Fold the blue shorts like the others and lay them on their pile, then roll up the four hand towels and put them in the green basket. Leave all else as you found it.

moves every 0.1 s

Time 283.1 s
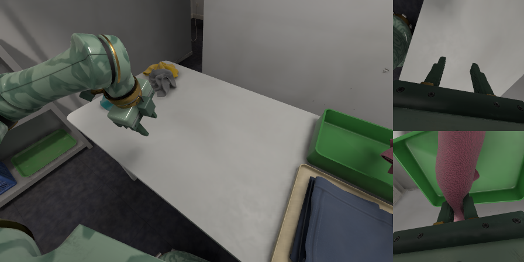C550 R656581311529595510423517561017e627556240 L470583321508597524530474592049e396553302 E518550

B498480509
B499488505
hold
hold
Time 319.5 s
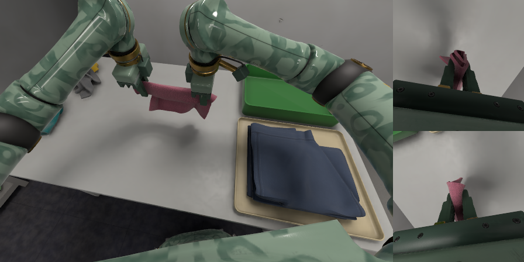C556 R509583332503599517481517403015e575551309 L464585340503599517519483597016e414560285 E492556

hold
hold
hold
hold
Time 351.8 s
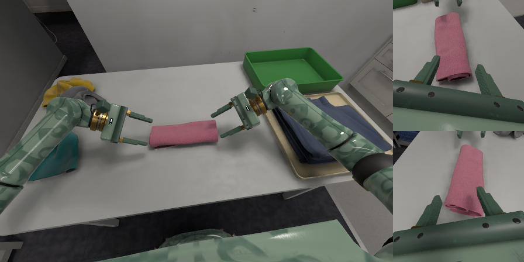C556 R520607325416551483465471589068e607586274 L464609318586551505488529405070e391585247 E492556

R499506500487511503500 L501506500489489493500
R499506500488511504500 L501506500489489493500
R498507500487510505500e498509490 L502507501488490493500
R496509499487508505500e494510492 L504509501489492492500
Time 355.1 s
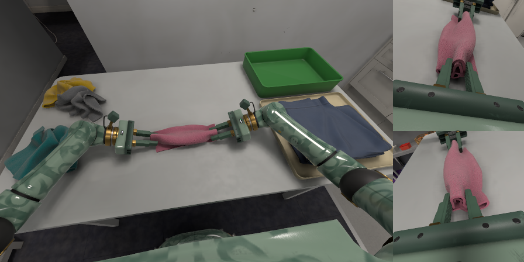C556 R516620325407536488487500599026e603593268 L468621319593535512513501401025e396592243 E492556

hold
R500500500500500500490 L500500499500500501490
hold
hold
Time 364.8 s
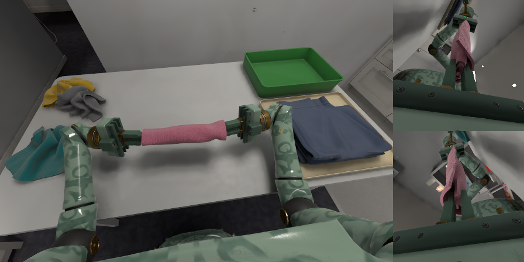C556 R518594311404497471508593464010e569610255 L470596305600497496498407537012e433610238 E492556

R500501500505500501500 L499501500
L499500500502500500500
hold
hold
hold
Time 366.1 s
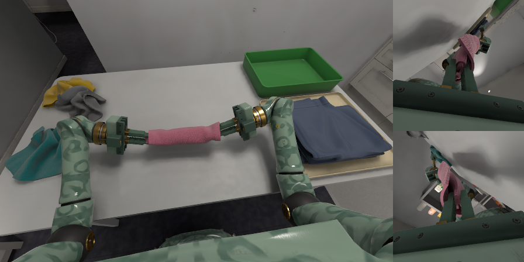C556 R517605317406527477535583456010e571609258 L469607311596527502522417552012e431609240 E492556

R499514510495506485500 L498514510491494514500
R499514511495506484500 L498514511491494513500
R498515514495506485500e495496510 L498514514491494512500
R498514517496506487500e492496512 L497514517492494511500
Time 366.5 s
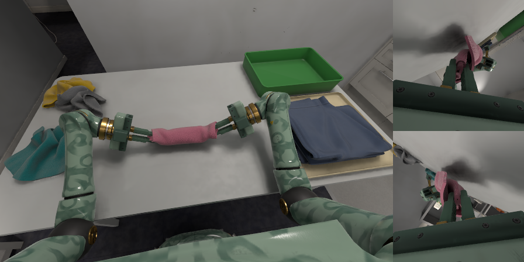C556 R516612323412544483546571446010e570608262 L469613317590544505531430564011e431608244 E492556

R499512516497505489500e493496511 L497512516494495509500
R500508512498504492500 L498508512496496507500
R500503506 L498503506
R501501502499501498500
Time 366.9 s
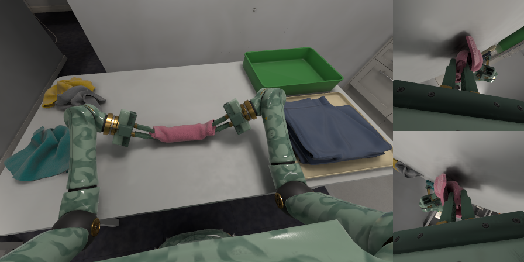C556 R515614327415551485549565443010e567607265 L468616321586551507533435568011e433606248 E492556

hold
hold
R502500500498502498500 L499500500497498501500
R502500500495504497500 L499500500494495502500
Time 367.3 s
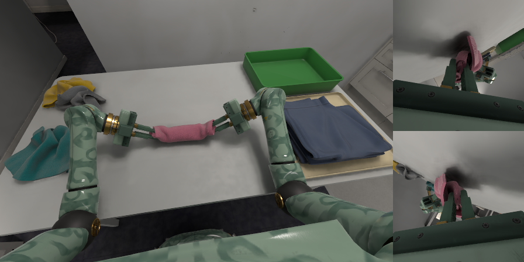C556 R515615327416552486549563440010e567607265 L468616321585552507532437571011e433606248 E492556

R502500501491507496500 L498500501491493502500
R502500502489509495500 L498500501489491502500
R502501503489510495500 L498500503488490502500
R502501503489509495500 L498501503487490502500
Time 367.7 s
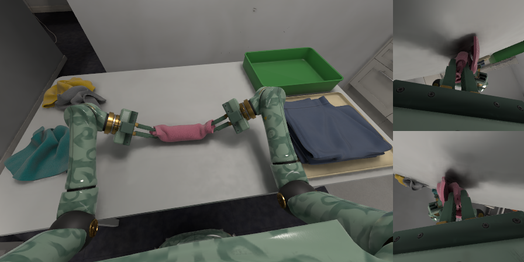C556 R515615328417555488544550426010e569607265 L468617322583555509524450583011e431606248 E492556

R501501504489508495500 L497501505489491502500e498498505
R501501507491508495500 L496501506491493502500e500497506
R501503510493507496500 L496502509492494502500
R501504511494505497500 L497503511493494502500
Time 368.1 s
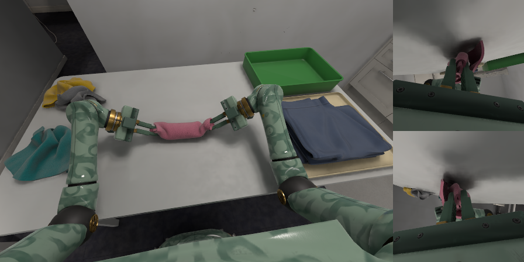C556 R514616332419557489539538416010e569606268 L468618326581558510517462591011e431605250 E492556

R501504510495504497500e496496508 L497503510495495501500
R502502508497503497500e496497506 L497503507496496501500
R502501504498502498500
R502500501
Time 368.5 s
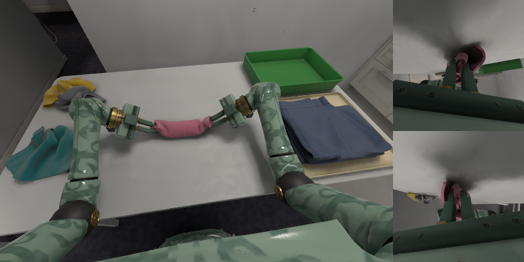C556 R514617334420559489537534413010e567604270 L468619328580559510513466593011e432604253 E492556

L498500500
hold
hold
R503500500500501499510 L497499499499500501510
R503499500500501499516 L496499499499500501515
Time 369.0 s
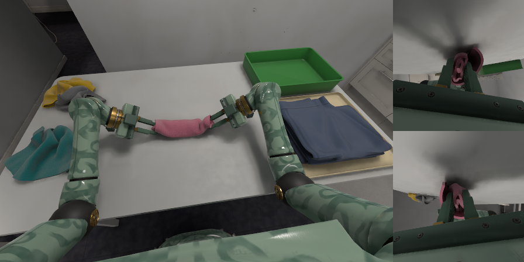C556 R515618334420559490536534413027e567604270 L467619328580559510513467593027e431604253 E492556

R502499500 L497499499
R501499499 L498500499
hold
hold
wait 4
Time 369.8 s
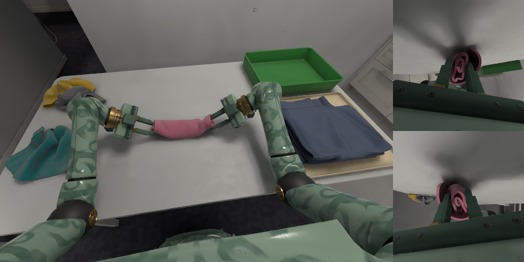C556 R515617334420559490536534413026e568604270 L466619328580560510513467593026e430604253 E492556

R504499500 L497498499
R507498500500500501503 L494497498501500499503
R511496501 L490495497
R514495501 L487494496
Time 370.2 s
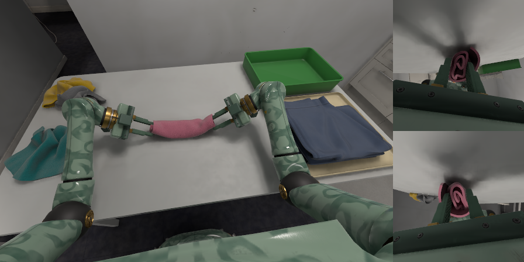C556 R519616335420559490536534413029e570604270 L463617327580559510513466593029e429604252 E492556

R515494501 L486493496500499500500
R515493501499501499500 L486493497499498501500
R514492501498501498500 L486492498498499502500
R513491501499501498500 L486491498498499502500
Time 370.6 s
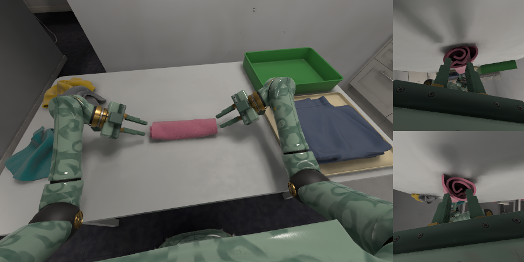C556 R525613335421560490536532412029e576603271 L457614326579561511512468594029e423602251 E492556

R510492502499501498500 L490492498
R507494501 L494494499
R504497500 L497497500499500500500
hold
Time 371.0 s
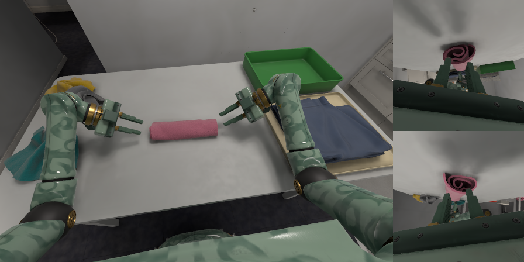C556 R528611336421561490535531412029e580601272 L454613326578561510512469594029e419601252 E492556

hold
hold
R500497500500502497505e498501500 L500496500499498503505e502501500
R500494500499505494511 L500493500498495506512
R498490499499508490500 L500491500497492509500
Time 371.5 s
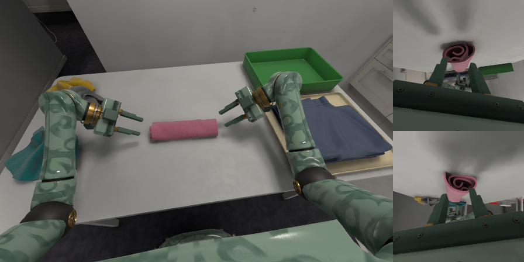C556 R528610336424564492534529410040e580601272 L454611326575565512510471595041e419601252 E492556

R497489498499510487507 L501490500496491512507
R496490498499510486500 L504490499495490513500
R494492498498510486507 L506491499495489513506
R493493498498510486500 L507493499495490513500
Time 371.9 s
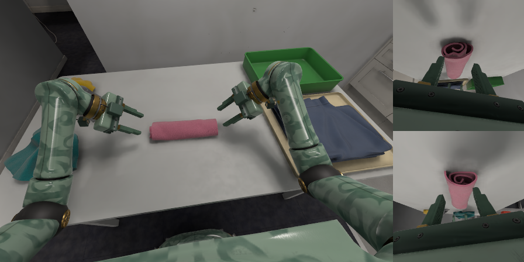C556 R526606335438578501525521405054e583599275 L456607326560578517500479598054e416599253 E492556

R492495497498510486507e500492511 L507494499495490513508
R491497497499510486500 L508497498495490513500
R489499496500509486510 L509499498496491513509e500492512
R487500495502507485500 L512500499498493514500e504493514
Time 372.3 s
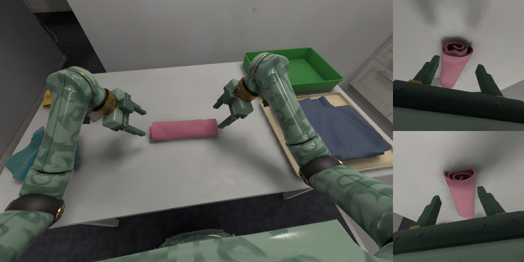C556 R521605334456590508514515402071e582595280 L459606326540590519489485598071e414595258 E492556

R485501495504504484510 L515501500500496516510e507492516
R482503495505502484500 L518503500501497517500
R480504495506502484504 L520503500501497517505e508487520
R482503495505502488500 L517503500501498513500e504486518
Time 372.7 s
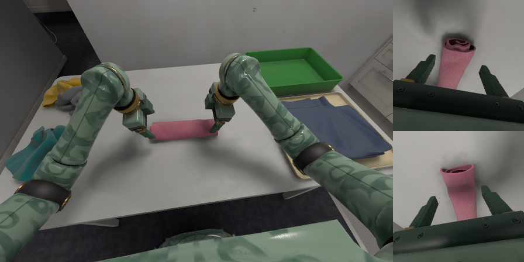C556 R514607332479597516513519403085e577591287 L467608326516596521487481597086e418591265 E492556

R487502496503502492500e491490511 L512503500501499509500e502489513
R493501497501501496500
L502500499500500501500
hold
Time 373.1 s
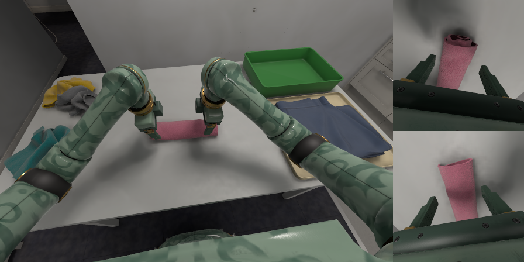C556 R510608331487597519512520403085e574588290 L470609326508597522488479597086e418588269 E492556

hold
R500504501 L501503500
R500509501501500500503 L501509501500500500503
R500514502 L502514502
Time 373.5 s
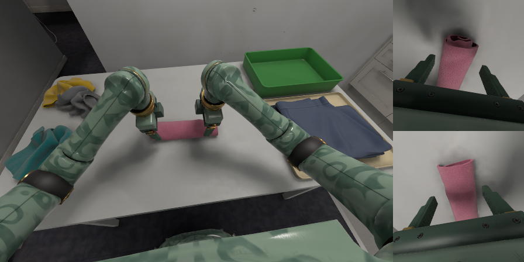C556 R510610331487597519512521403088e574589289 L470611326508597522488479597089e419589268 E492556

R500518503500499500500 L503518502
R500520503 L503520503
R500519503 L503520503
R499515502 L503515502
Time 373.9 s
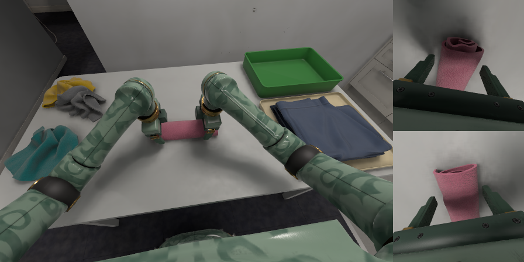C556 R510619333487597519513520403088e572594285 L471620327508597522488479597089e422593265 E492556

R500510501 L502510501
R500505500e498505495
L500501499
hold
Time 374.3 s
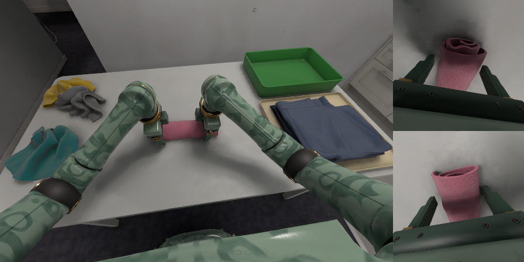C556 R510621333487597519513521403088e572595283 L472622328508597522488479597089e423594264 E492556

R500499500
R500499500501500500486 L500499500500500500486
R500500500 L500500500
R500501499500500500485 L500501500500500500472
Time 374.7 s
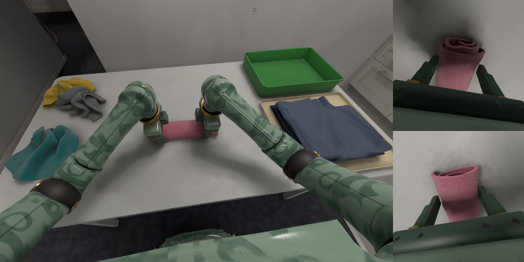C556 R510621333487597520513521403061e572595283 L472622328508597522488479597062e423594264 E492556

R500501499
R500501499500500500490 L500501499500500500490
R500501500500500500490 L500502499500499500490
R500502500500500500490 L500502500500499500490
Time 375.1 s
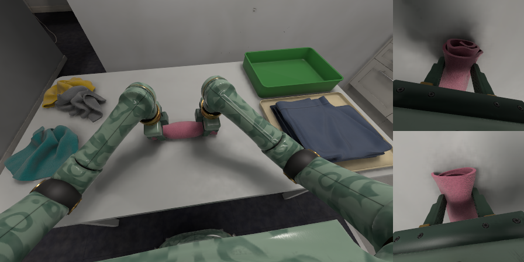C556 R510621333487597519513521403040e572595283 L472623328508597522487479597040e423594264 E492556

R500502500500500500490 L500501500500500500490
R500501499500500500490 L500501499500501500490
hold
R500500499500500500497 L500501500500500500497
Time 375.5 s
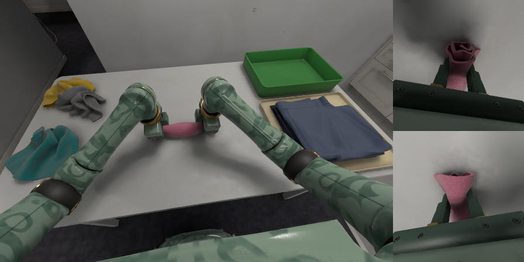C556 R510622333487597519513521403028e572596283 L472623328508597522488479597029e423594264 E492556

R501501500500500500490 L500501500500499500490
R501501500500500500490 L500500500500500500490
R500500500500500500490 L500500499500500500490
hold
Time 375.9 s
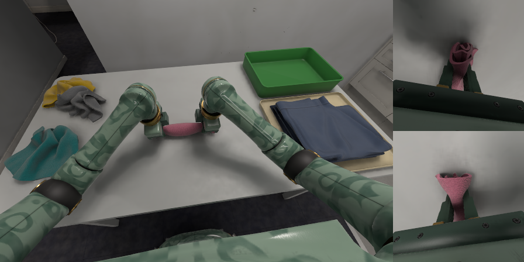C556 R510622333486597520513521403018e572596283 L472623328508597522488479597019e423594264 E492556

hold
L499501500
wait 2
R501494500500501499504 L499494500e502500501
R501486500501501499500 L499486500501500501492
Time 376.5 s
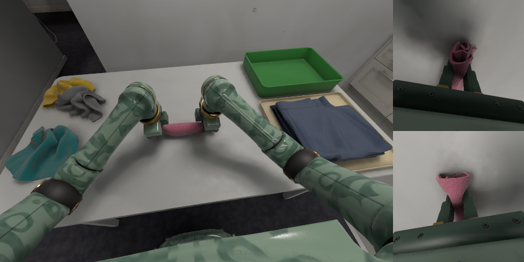C556 R510620333487597520513521403017e572595283 L472621328508597522488479597019e423594264 E492556

R501478501502500500500 L499477501502500501500
R501471502503500500500 L499472502503499501500
R500469505505501500500 L498469505505499501500
R500470508506501501500 L498470508506500501500
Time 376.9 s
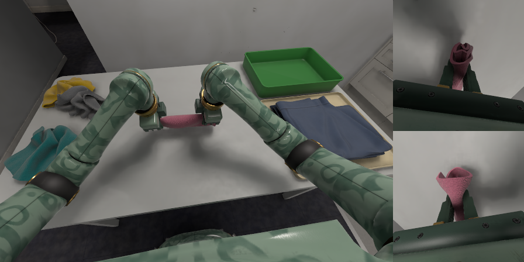C556 R510608335487596525512527404017e572591288 L471610329507596528488473595018e422591268 E492556

R500471512507500501500e499490510 L499470512507500501500
R501471515508500501500e497490510 L499471515508499501500
R501471518508500501500e496489510 L499471518508500501500
R501472520508500501504 L500472520507500501500
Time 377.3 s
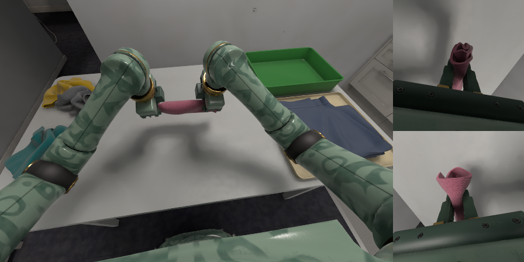C556 R510596341485593535512537408017e572586292 L471598336506592538488463592017e422586273 E492556

R501478518506500500500 L500478518506500501500e508491510
R501485513505501500500 L500485513505499501500
R500492507 L499492507
hold
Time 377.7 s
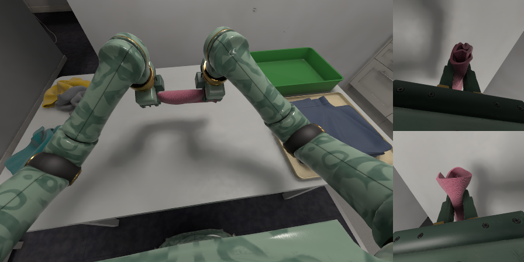C556 R510591346485591539511541410016e570583295 L471592341504591542488459590017e424582276 E492556

L499499500501500500500
hold
hold
B501496499
B503488499
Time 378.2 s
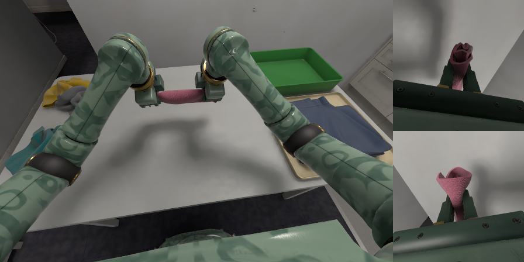C556 R510591346485591540511541410016e571583295 L471592341505590542488458590017e425583276 E492556

B505478498
B507469497
B509460496
L501499500 B510453495
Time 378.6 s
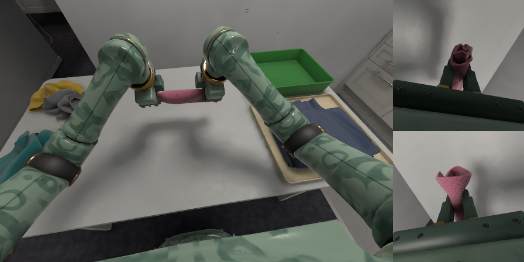C556 R510591346485591540511541410016e571583295 L471592341505590542488458590017e425583276 E492556

B512447494
B513441494
B514436494
B515434493
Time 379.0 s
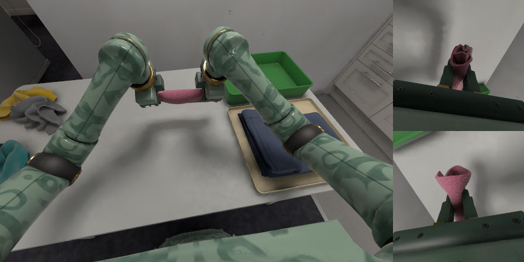C556 R510591346485591540511541410016e570583295 L471592341505590542488458590017e425583276 E492556

B515432493
B515431493
B515432493
B514435493
